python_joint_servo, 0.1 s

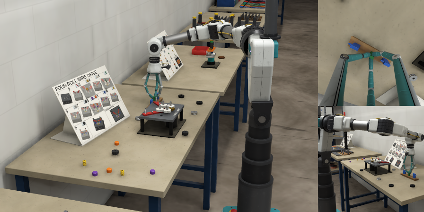R joints 84 70 -96 74 -90 76 106, 534 -500 47, 0 0 -100, 21 98 0, 7, tips 0 -8 199, 9 5 199, -10 5 199. Torso joints 363. Base. Camera 264 1995 927, 9 -93 -35, -100 -10 -1
arm.servo_j([1.461, 1.222, -1.670, 1.296, -1.564, 1.329, 1.856])
arm.gripper.move(0.007)
arm.move_thumb(0.000, -0.008, 0.199)
arm.move_index(0.009, 0.005, 0.199)
arm.move_middle(-0.010, 0.005, 0.199)
torso.move(0.363)
base.move(0.000, 0.000, 0.000)

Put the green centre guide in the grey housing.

arm.servo_j([1.463, 1.221, -1.674, 1.295, -1.562, 1.329, 1.855])
arm.gripper.move(0.000)
arm.move_thumb(0.000, 0.001, 0.196)
arm.move_index(-0.003, -0.002, 0.194)
arm.move_middle(0.002, -0.001, 0.194)
torso.move(0.367)
